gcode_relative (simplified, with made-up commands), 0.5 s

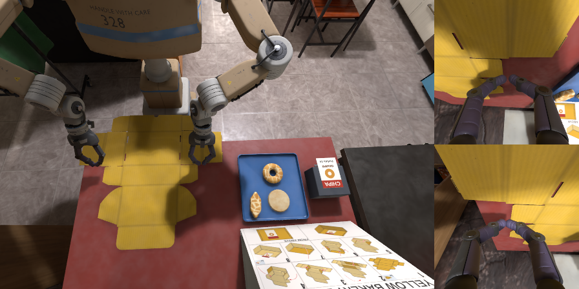R 477 -195 54, 50 0 -87, 1 100 0, 0, tips 0 -9 144, 0 5 145. L 485 196 52, 48 -7 -87, 0 100 -8, 3, tips 0 12 145, 0 -8 146. Base. Camera 713 211 800, -37 6 -93, 5 100 5

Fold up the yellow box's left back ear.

T1 G91 G1 X0.0 Y0.3 Z0.1
T1 M100 (thumb) 0.0 -4.0 1.8
T1 M100 (index) 0.0 5.4 2.8
T2 G91 G1 X9.2 Y0.0 Z3.0 A-12.0 B3.6 C0.8 S24.5
T2 M100 (thumb) 0.0 5.4 0.0
T2 M100 (index) 0.0 -5.4 0.0
